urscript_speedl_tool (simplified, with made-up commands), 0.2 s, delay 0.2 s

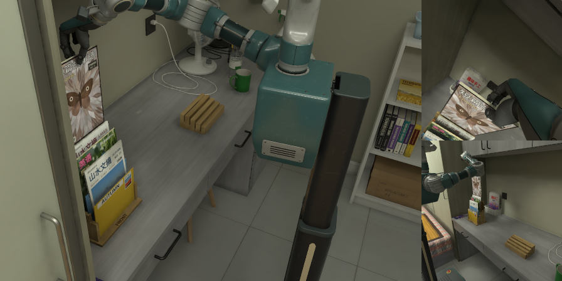R -324 503 1041, -10 100 1, -92 -10 38, 2, tips 15 37 124, 24 54 125, 6 54 126, -11 43 56, -22 42 51. Base. Camera 1808, 3 58 81, 100 -6 0

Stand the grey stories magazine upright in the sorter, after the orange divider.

speedl(in_tool([0.002, -0.019, 0.078, 0.00, 0.00, 0.00]), a=5)
rq_move(255)
set_thumb([0.000, 0.000, 0.000])
set_index([0.000, 0.000, 0.000])
set_middle([0.000, 0.000, 0.000])
set_ring([0.000, 0.000, 0.000])
set_little([0.000, 0.000, 0.000])
set_base([0.000, 0.000, 0.00])
